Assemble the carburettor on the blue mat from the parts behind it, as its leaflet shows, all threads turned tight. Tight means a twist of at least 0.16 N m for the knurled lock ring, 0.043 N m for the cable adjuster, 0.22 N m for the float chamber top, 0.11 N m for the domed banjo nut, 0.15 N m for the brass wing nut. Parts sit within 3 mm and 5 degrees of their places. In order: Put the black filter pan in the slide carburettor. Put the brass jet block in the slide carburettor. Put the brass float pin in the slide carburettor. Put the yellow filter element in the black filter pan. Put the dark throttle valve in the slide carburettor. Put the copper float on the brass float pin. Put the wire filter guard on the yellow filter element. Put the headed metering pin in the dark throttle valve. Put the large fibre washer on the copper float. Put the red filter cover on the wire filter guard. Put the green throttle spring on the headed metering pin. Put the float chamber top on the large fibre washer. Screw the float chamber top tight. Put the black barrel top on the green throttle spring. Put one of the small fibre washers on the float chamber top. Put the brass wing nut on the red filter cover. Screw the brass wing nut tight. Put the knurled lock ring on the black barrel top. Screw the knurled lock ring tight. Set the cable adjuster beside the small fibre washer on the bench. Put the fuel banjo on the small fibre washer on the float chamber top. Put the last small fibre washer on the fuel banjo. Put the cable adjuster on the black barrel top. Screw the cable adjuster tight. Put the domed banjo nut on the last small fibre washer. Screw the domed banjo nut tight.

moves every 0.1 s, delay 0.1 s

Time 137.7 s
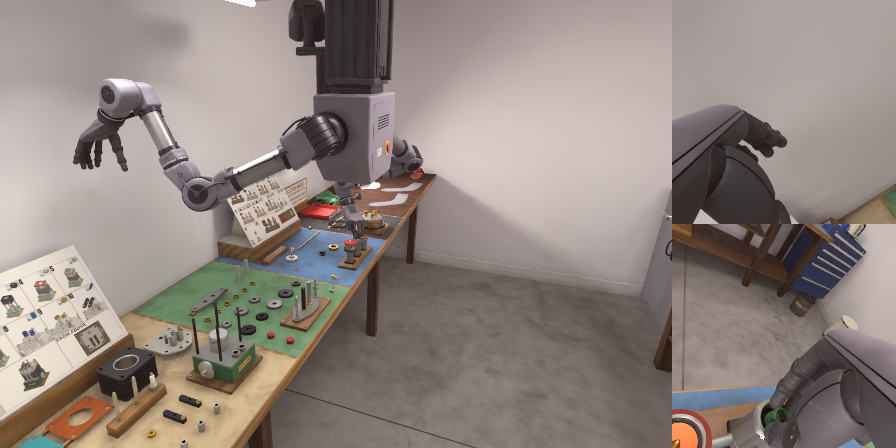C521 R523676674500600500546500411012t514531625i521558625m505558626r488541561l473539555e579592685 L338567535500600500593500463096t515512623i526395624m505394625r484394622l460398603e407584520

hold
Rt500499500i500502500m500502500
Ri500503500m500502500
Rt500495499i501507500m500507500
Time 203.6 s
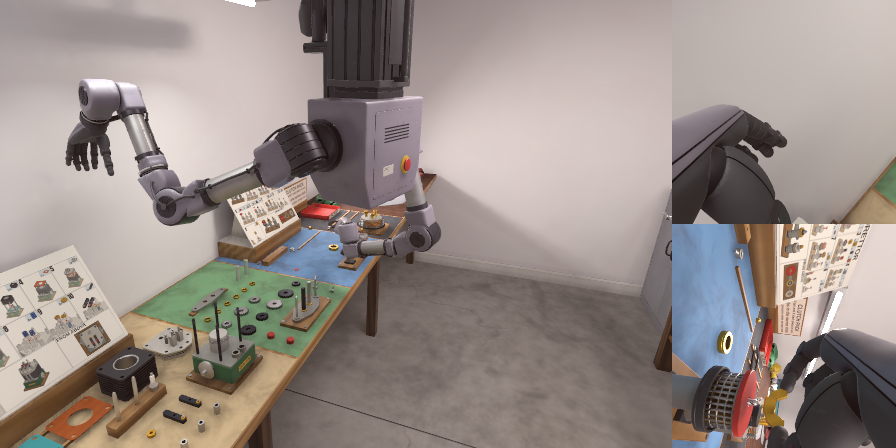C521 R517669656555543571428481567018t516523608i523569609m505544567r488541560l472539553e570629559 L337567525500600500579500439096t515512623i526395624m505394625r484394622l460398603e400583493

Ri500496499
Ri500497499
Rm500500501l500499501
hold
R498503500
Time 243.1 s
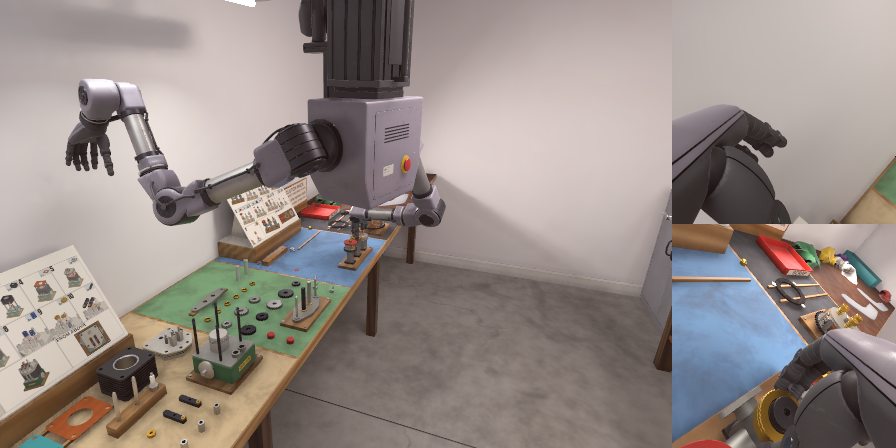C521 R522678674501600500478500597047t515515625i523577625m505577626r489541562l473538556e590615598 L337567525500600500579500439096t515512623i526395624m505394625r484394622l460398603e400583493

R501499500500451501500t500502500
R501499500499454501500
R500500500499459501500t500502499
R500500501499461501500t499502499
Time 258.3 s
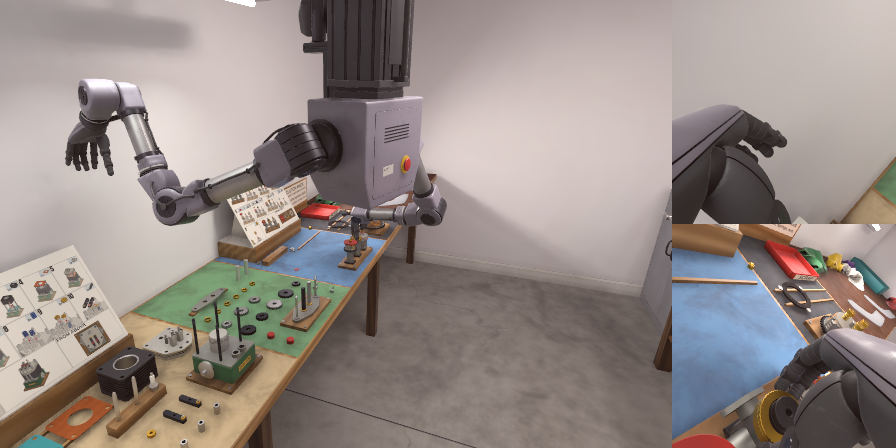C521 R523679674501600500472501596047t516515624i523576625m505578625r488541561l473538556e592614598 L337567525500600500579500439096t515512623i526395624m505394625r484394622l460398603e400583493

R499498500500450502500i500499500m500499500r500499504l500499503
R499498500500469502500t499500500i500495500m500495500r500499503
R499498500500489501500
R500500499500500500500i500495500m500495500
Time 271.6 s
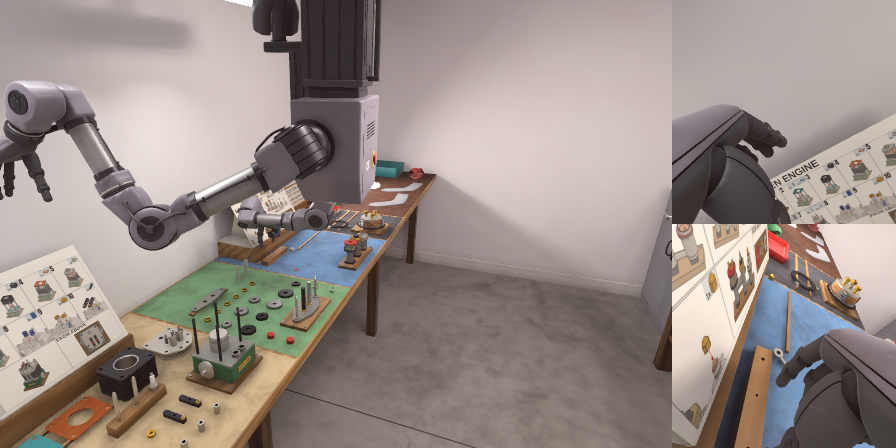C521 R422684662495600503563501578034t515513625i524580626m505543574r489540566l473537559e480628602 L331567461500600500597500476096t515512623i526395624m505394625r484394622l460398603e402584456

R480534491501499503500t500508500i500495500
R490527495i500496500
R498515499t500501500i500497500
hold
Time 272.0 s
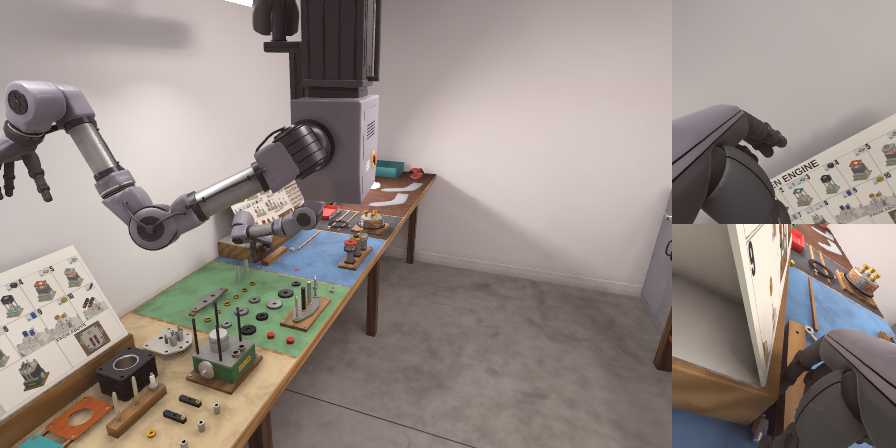C521 R416695659493600504562501579023t515520625i523573626m505543574r489540566l473537559e473626600 L331567461500600500597500475096t515512623i526395624m505394625r484394622l460398603e402584456

Rt500501500
hold
R500500500
hold
R500503500501500500500
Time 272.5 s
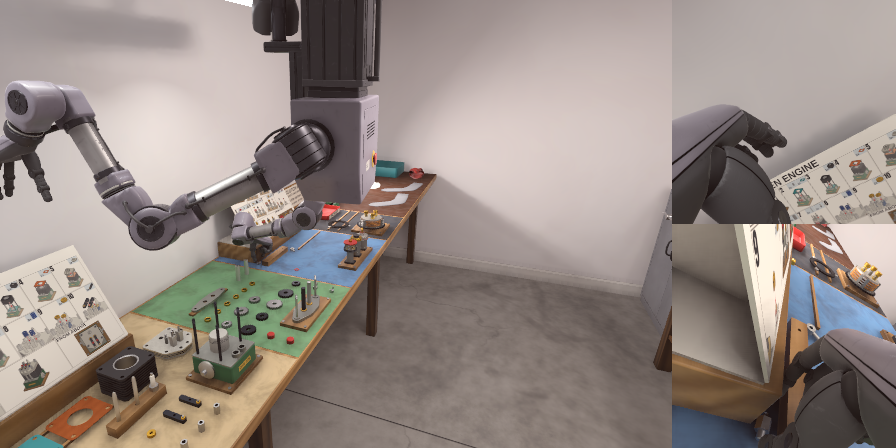C521 R416696659493600504562502579022t515521625i523572626m505543574r489540566l473537559e473626600 L331567461500600500597500475096t515512623i526395624m505394625r484394622l460398603e402583456

R499510499
R499515498
R499514499
R500508500
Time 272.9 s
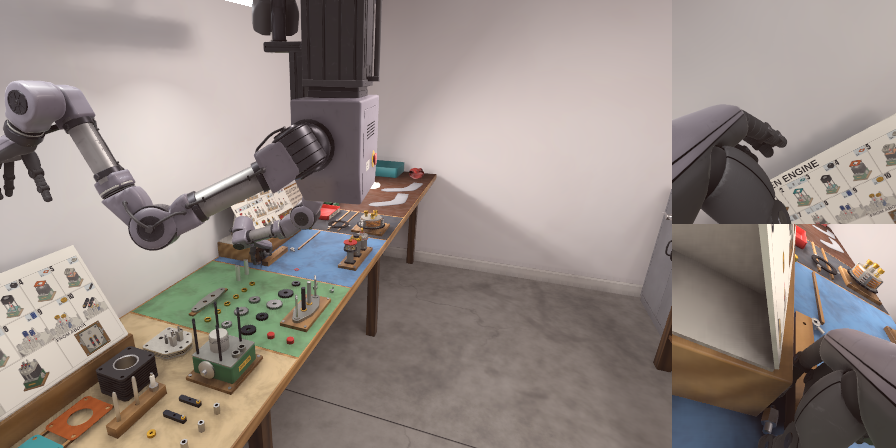C521 R416701659493600505562501579022t515521625i523572626m505543574r489540566l473537559e471625600 L331567461500600500597500476096t515512623i526395624m505394625r484394622l460398603e402583456

hold
R501502500i500501500
Rt500504500i500496500
Rt500506500i500494500
hold
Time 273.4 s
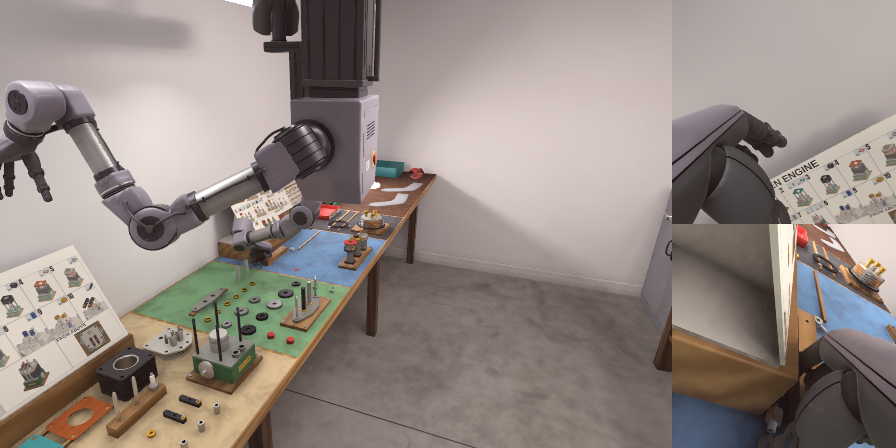C521 R416701659493600505562501579018t515523625i523570626m505543574r489540566l473537559e471625600 L331567462500600500597500475096t515512623i526395624m505394625r484394622l460398603e402584456

Rt500506500i499493500
Rt500506500i499493500
Rt500506499i499493499
Rt500502499i500495499
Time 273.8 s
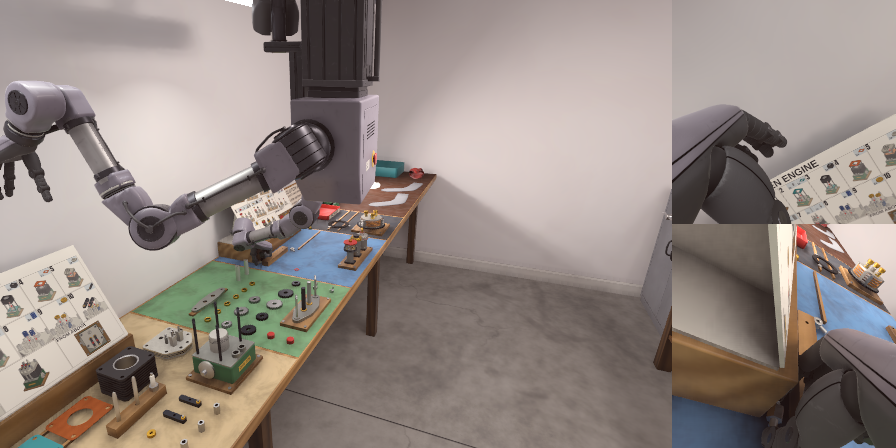C521 R416701660493600505562500579011t515528625i522566627m505543574r489540566l473537559e471625600 L331567462500600500597500475096t515512623i526395624m505394625r484394622l460398603e402584456

Rt500505498i499491497m500500499r500500499l500500499
Rt501506498m500500497r500500497l500500498
Rl500500497
R500502498t502507499m500500497r500500497
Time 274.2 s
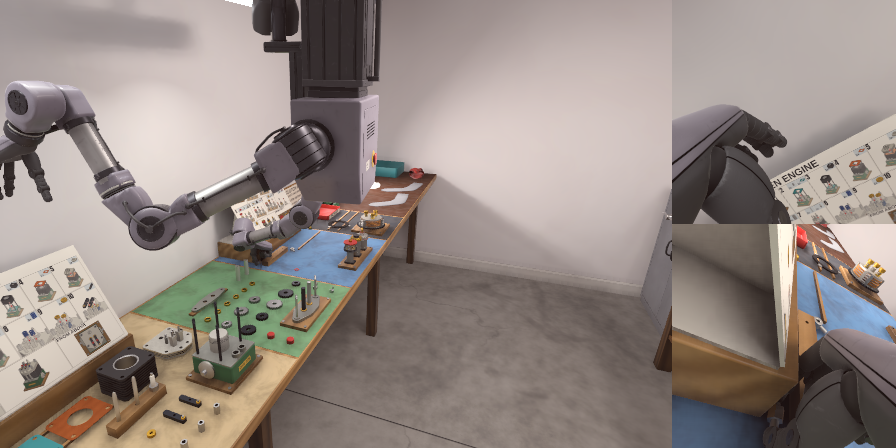C521 R416701659493600505562500579011t514528624i522564626m505543572r489540564l473537557e471625600 L331567462500600500597500476096t515512623i526395624m505394625r484394622l460398603e402584456

Rm500500497r500500497l500500498
Rm500500497l500501498
R500500498
R500495498m500500497r500501498
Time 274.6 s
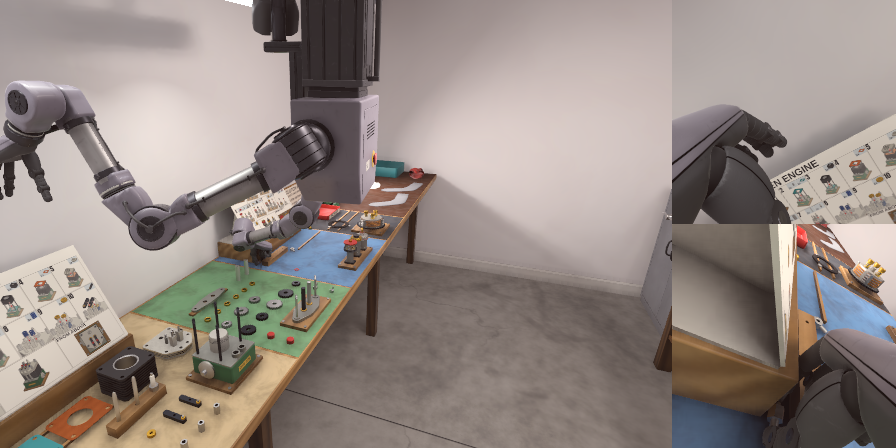C521 R415701659493600505562501579011t515528625i522564626m505543568r489540561l473538555e471625600 L331567461500600500597500476096t515512623i526395624m505394625r484394622l460398603e402584456

R503488499500494500500m500501498l500501499
R509483498500481501500
R517483495500468500500
R525486492501457500500
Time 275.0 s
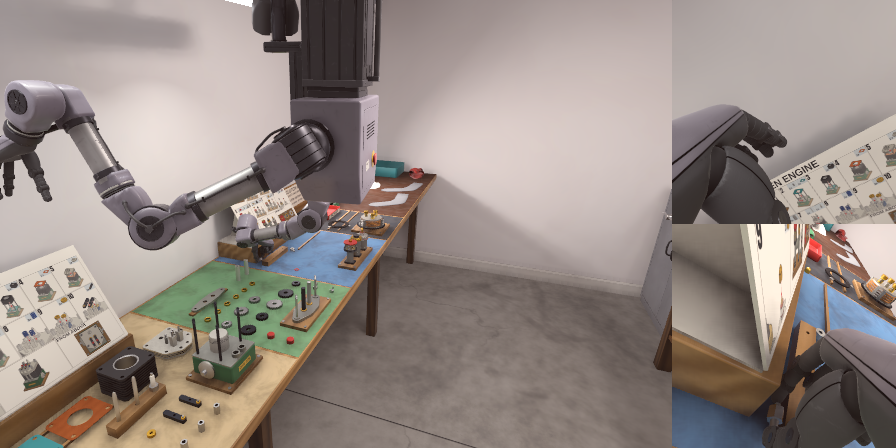C521 R419695658491600503540501592011t515528625i522564626m505544566r488541559l473539554e485630597 L331567461500600500597500475096t515512623i526395624m505394625r484394622l460398603e402583456

R528491490501451501500
R531496489500449501500
R530500490500450501500
R529503490500450501500
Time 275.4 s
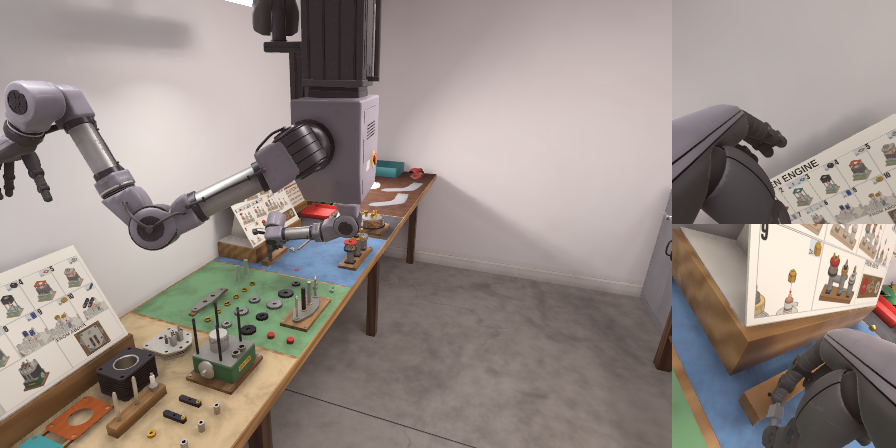C521 R431693653491600497469500595011t515528625i522564626m505544566r488541559l473539554e517631598 L331567461500600500597500475096t515512623i526395624m505394625r484394622l460398603e402583456

R526507490500453501500
R519511493500463501500
R512514496500474501500
R505513498499488500500
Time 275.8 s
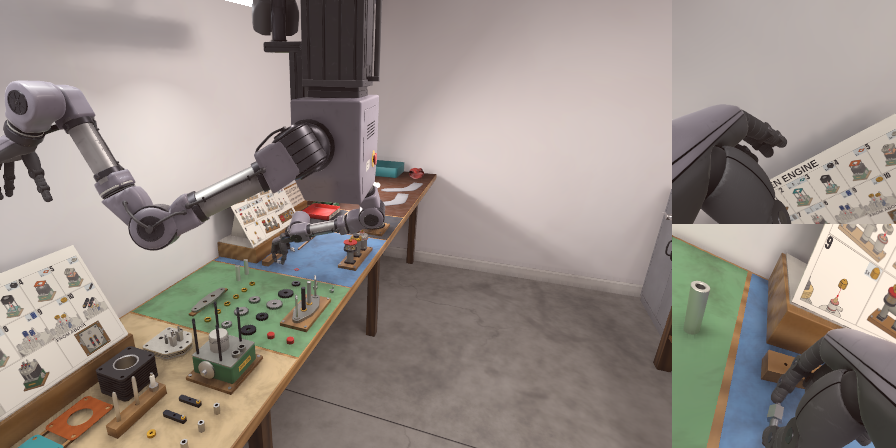C521 R440697650494600494423499564011t515528625i522564626m505544566r488541559l473539554e534625606 L331567461500600500597500476096t515512623i526395624m505394625r484394622l460398603e402583456

R501511499
R500509500
R500507500t500503499r500501500
Rt500501500i500498500
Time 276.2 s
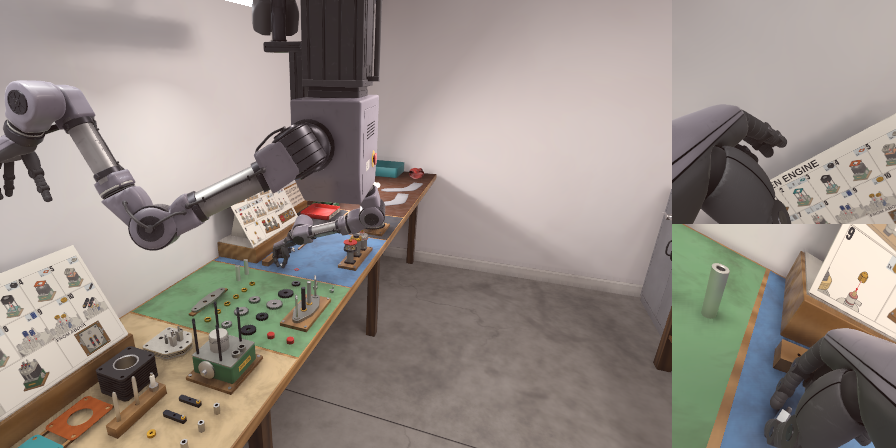C521 R440701649494600492421500562001t516534623i521557624m505544566r488541559l473539554e532626606 L331567461500600500597500476096t515512623i526395624m505394625r484394622l460398603e402583456

Ri500499500
Rt500501500i500499500
Rt500502500i500499500
hold
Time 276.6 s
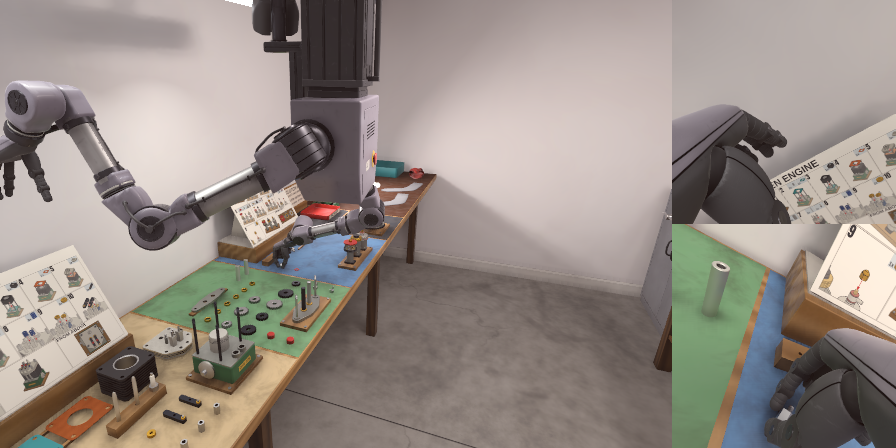C521 R440701649494600492422500562000t516535623i521556624m505544566r488542559l473539554e532626606 L331567461500600500597500475096t515512623i526395624m505394625r484394622l460398603e402584456

Ri500499500
Rt499502500i500498500
Rt499499500i500501501m500500501r500499501
Rt499492500i501509501m500499504r500499504l500499503
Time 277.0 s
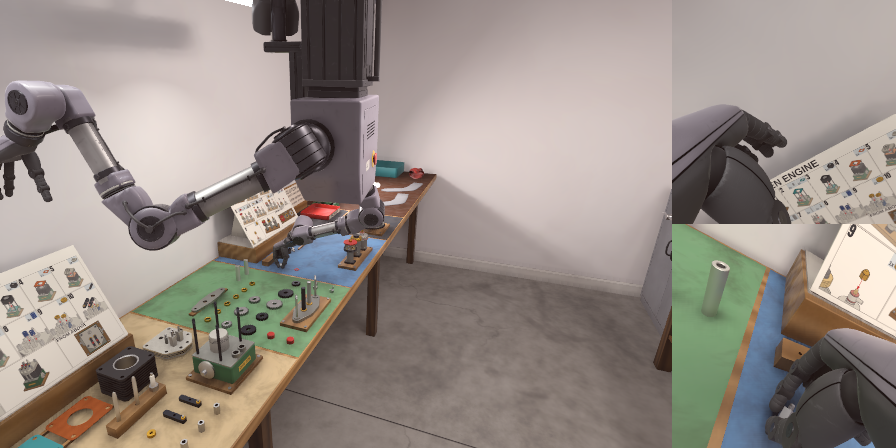C521 R440701649494600492422500562000t516537623i521555624m505544567r488542559l473539554e532626606 L331567461500600500597500476096t515512623i526395624m505394625r484394622l460398603e402584456

Rt499487501i501515501m500499507r500498506l500499505
Rt499488501i501513501m500500506r500499505
Rm500500504r500500503l500500503
Ri500503500
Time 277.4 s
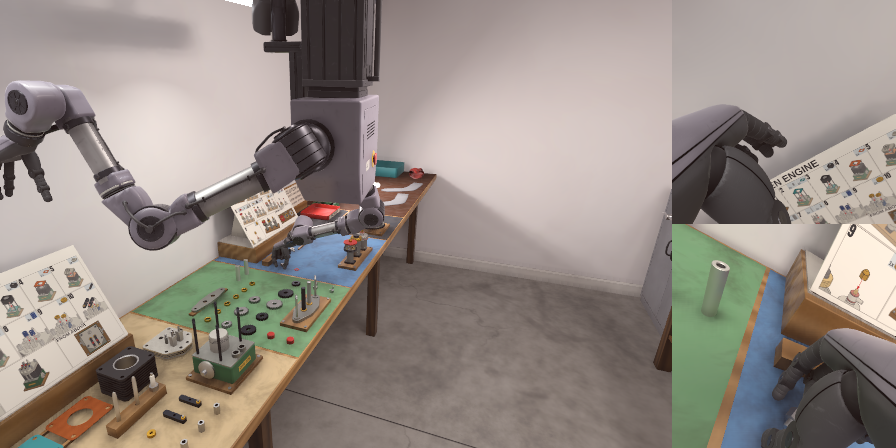C521 R440701649494600492422500562018t515524624i522569626m505544574r489540565l473538559e532626606 L331567461500600500597500476096t515512623i526395624m505394625r484394622l460398603e402583456

Rr500500501
hold
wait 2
R500494500t501500500
R500487500
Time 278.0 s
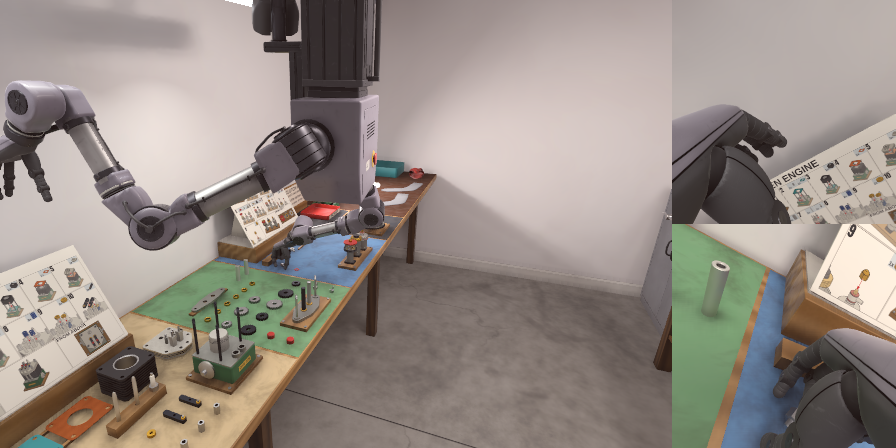C521 R440700649494600492422500562019t515523624i523571625m505543574r489540566l473538560e533626606 L331567461500600500597500476096t515512623i526395624m505394625r484394622l460398603e402583456

R501485501
R501488500
R500494500
R499498500
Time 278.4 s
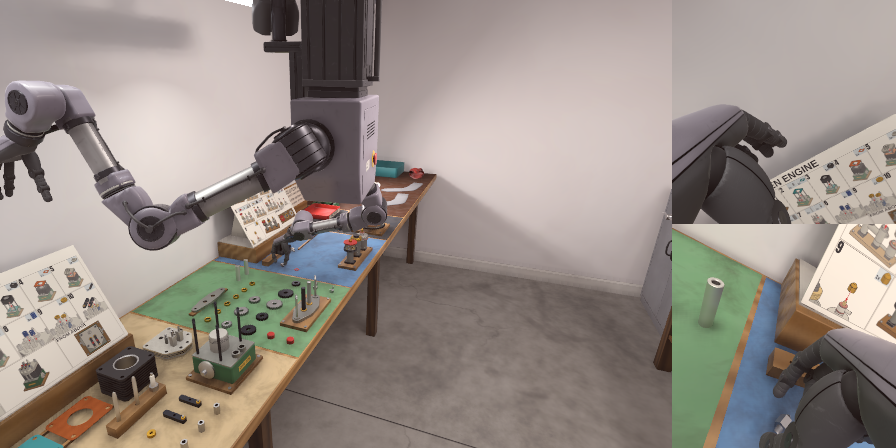C521 R441695649494600492422500562019t515523624i523571625m505543574r489540566l473538560e535624608 L331567461500600500597500475096t515512623i526395624m505394625r484394622l460398603e402583456

hold
hold
R500498500
R500495500
hold
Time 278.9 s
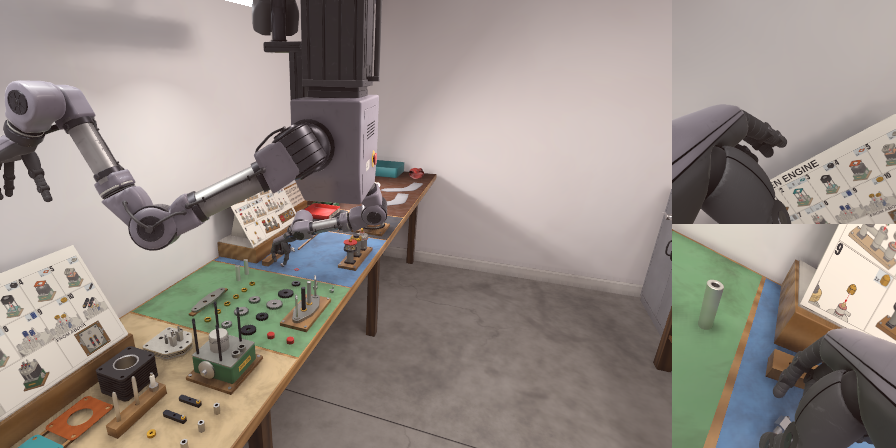C521 R440694649494600492422500562019t515523624i523571625m505543574r489540566l473538560e535624608 L331567461500600500597500476096t515512623i526395624m505394625r484394622l460398603e402583456

hold
hold
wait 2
Rt500496501i501505502
Rt499486502i501516503
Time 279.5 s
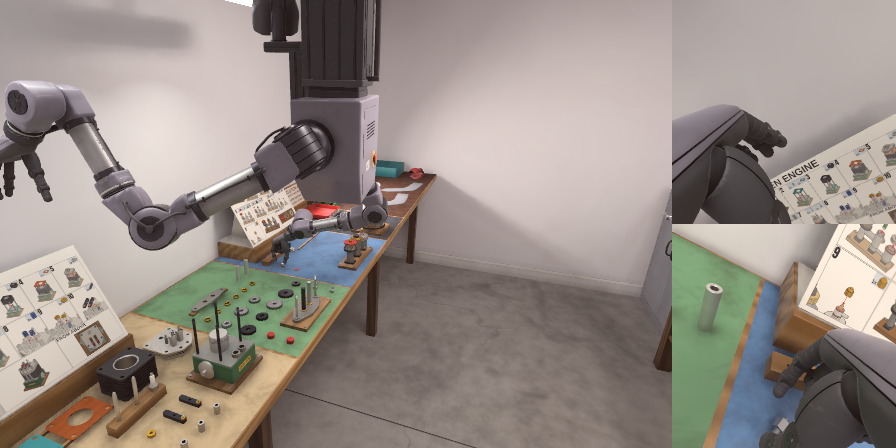C521 R440694649494600492422500562021t515522625i523572626m505543574r489540566l473538560e535624609 L331567461500600500597500476096t515512623i526395624m505394625r484394622l460398603e402583456

Rt499474501i502525501
Rt500472498i502527497
Rt501479496
hold
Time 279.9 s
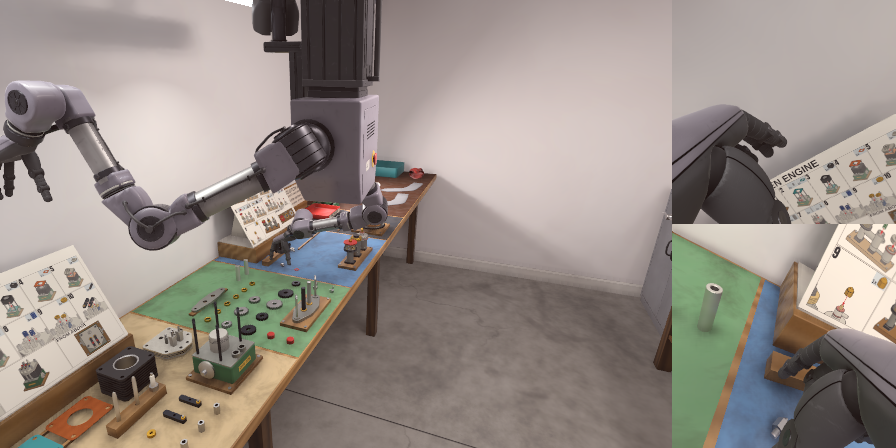C521 R440694649494600492422500562065t515492624i526602625m505543574r489540566l473538560e535624609 L331567461500600500597500476096t515512623i526395624m505394625r484394622l460398603e402583456

Ri500503499
hold
hold
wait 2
R502497510501508500500t500507502i500495501
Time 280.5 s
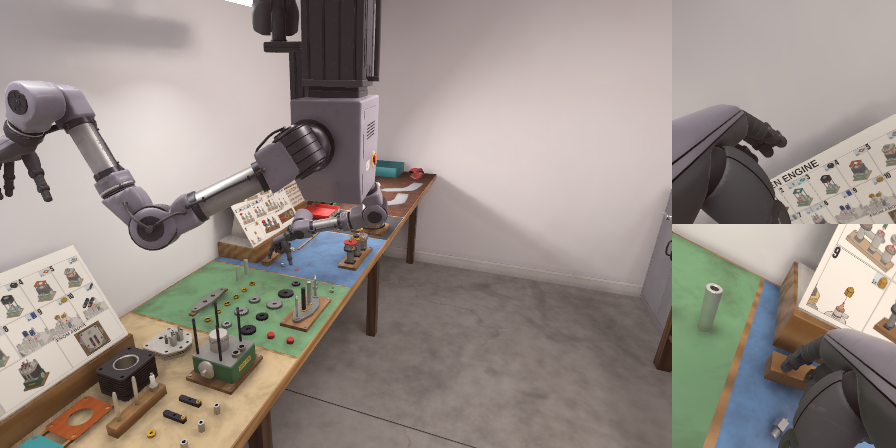C521 R440694649494600492422500562071t515488623i526605625m505543574r489540566l473538560e535624609 L331567461500600500597500476096t515512623i526395624m505394625r484394622l460398603e402583456

R505495522501518499500t500511502i499491501
R507497537501529498500t500513501i499489501
R509499549502539498500t500512497i499489499
R510501557502545497500t500511493i499490495
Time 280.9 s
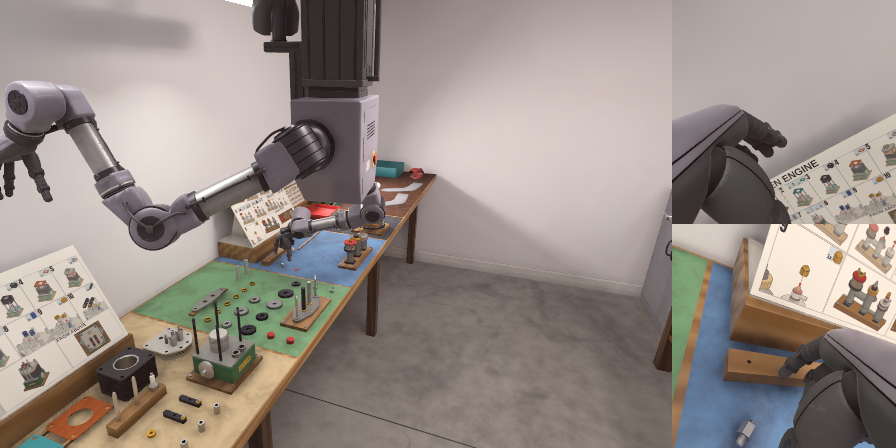C521 R443693664494600496452501588051t515502624i525592626m505543574r489540566l473538560e531624613 L331567461500600500597500476096t515512623i526395624m505394625r484394622l460398603e402584456

R511504562502549496500t500510489i499490490
R511507561502548496500t500510487i499491487
R510509556501545496500t500510490i499491489
R508512541500534497500t500510495i499491494
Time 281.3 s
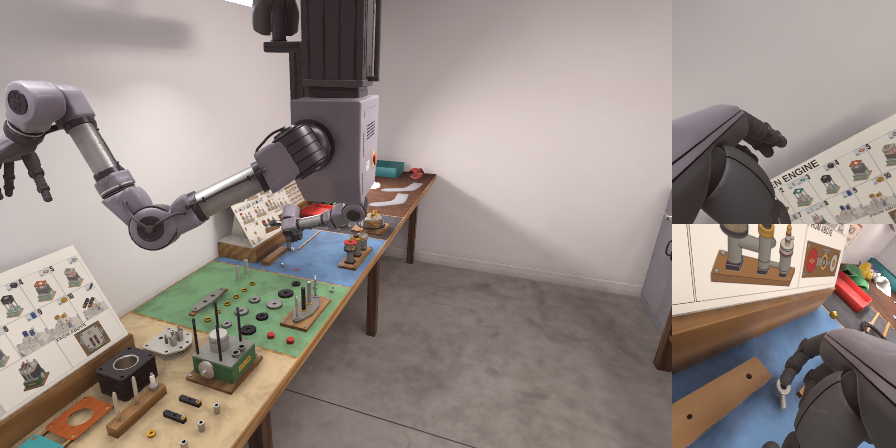C521 R448696689498600500519501598030t516516610i524578612m505543574r489540566l473538560e511625621 L331567461500600500597500476096t515512623i526395624m505394625r484394622l460398603e402584456

R504512525500522497500t500502500i500500499
R503509511500511498500t500504499i500495498m500500498r500500498l500500498
R500503503t500503499i500497499m500501500r500499500l500499500
Rt500501499i500498499m500500501r500500501
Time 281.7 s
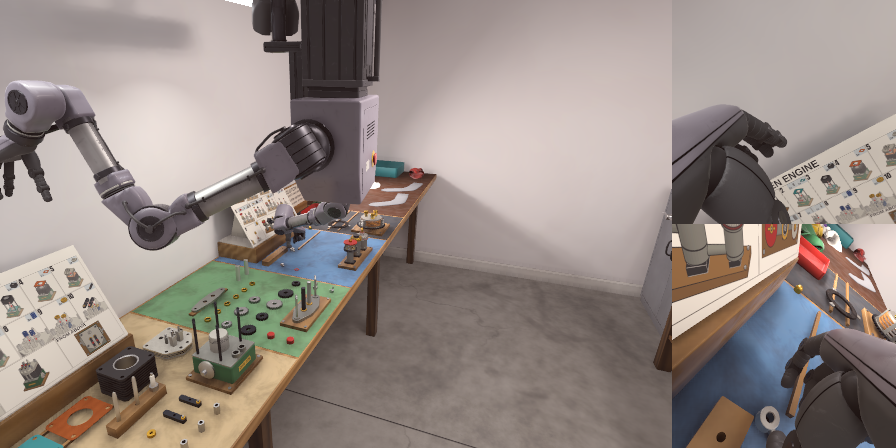C521 R450699696500600500538500592021t516522608i523572609m505544573r489540565l473538558e501624624 L331567461500600500597500475096t515512623i526395624m505394625r484394622l460398603e402584456

Rt500502500i500498500m500500499r500500499l500500499
Rt500501500m500500501r500501500l500500501
Rt500499500i500499500m500500499l500500501
R500501500500501500500t500499500i500500501m500500501r500500501l500500501
R500502500500504500500i500499500
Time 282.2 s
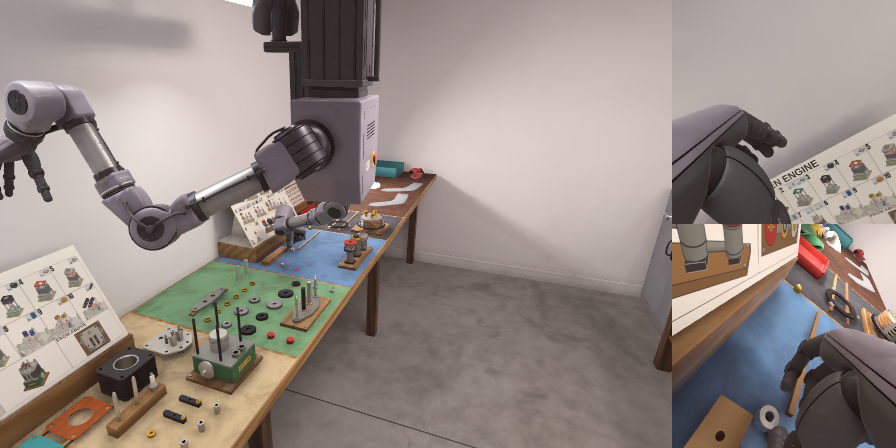C521 R450699696500600500538500592020t516522608i523571609m505544574r489540566l473537560e500624623 L331567461500600500597500475096t515512623i526395624m505394625r484394622l460398603e402583456

R500502499500508500500t500503499i500497499m500500498r500500498l500500498
R499503499500511500500t500501500i500499500m500500501r500499500l500500499
R499505500500513499500t500503500i500498500m500500499r500500499
R499507501500512499500t500500501i500501501m500500501r500500501l500500501
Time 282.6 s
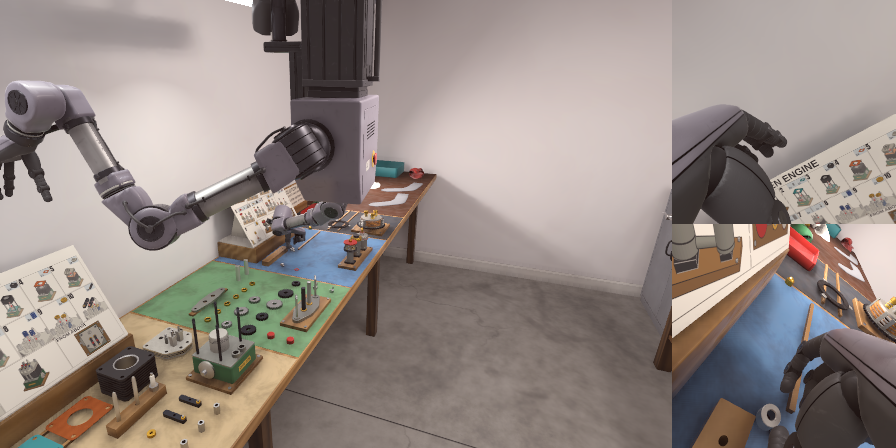C521 R450700696500600500550500587018t516523608i523569609m505544574r489540565l473537558e494624623 L331567461500600500597500476096t515512623i526395624m505394625r484394622l460398603e402584456

R499509501500509500500
R500510500t500499500
R500509499
R501505499
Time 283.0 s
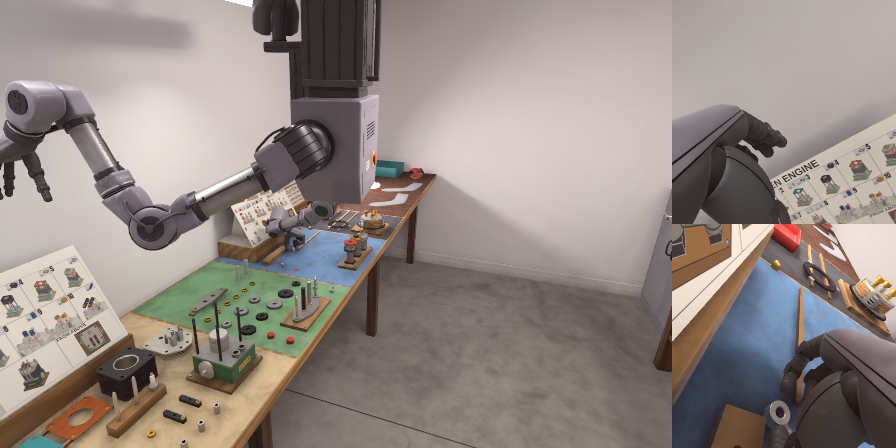C521 R449704696500600500559500581018t516524609i523569610m505544574r489540566l473537559e488623623 L331567461500600500597500476096t515512623i526395624m505394625r484394622l460398603e402584456

R501502500
hold
Rt500502500i500498500
Rt500505500i500495500
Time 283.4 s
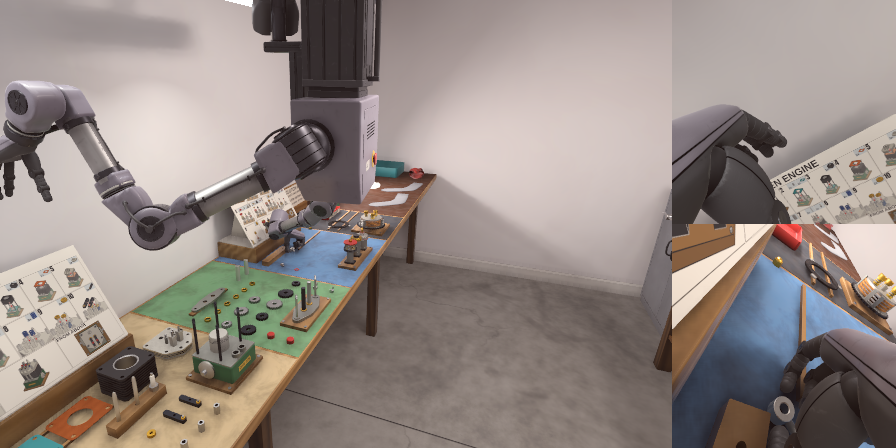C521 R450705696500600500559500581018t516524608i523569610m505544574r489540566l473537559e488623623 L331567461500600500597500475096t515512623i526395624m505394625r484394622l460398603e402583456

hold
Ri500495500
Ri500495500
Rt500501500i500495500
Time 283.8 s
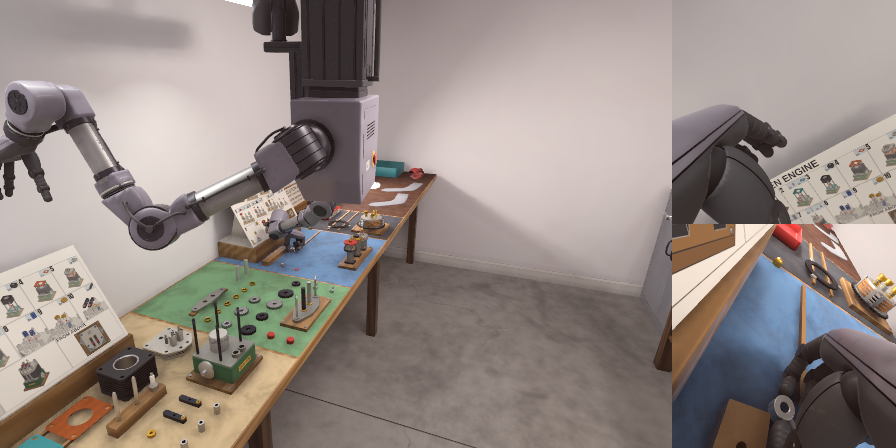C521 R450705696500600500559500581010t516528608i522563610m505544574r489540566l473537559e488623623 L331567461500600500597500476096t515512623i526395624m505394625r484394622l460398603e402583456

Rt500502500i500495500
Rt500499499i500499499
Rt500502498i500498498m500500498r500500498l500500499
Rm500500497r500500497l500500497
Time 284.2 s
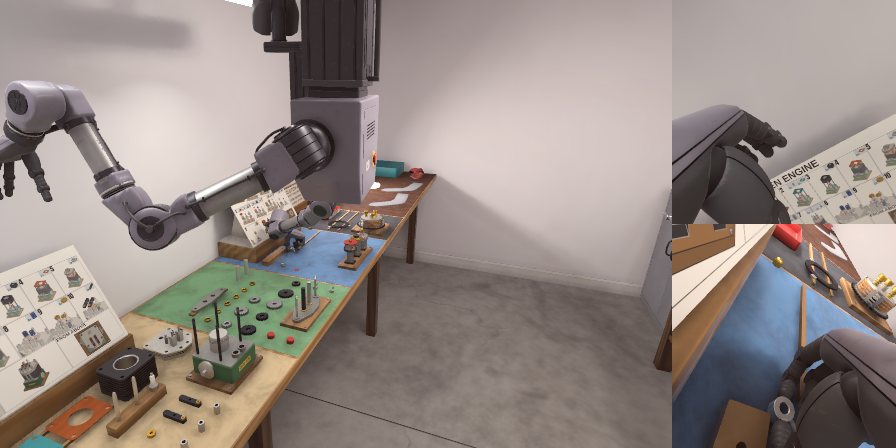C521 R450705696500600500559500581009t515528608i522560609m505544574r489540565l473537559e488623623 L331567461500600500597500476096t515512623i526395624m505394625r484394622l460398603e402583456

Rt501504499i500497499m500500497
Rm500500497r500500497
Rm500500497r500500497l500500498
Ri500496499m500500497
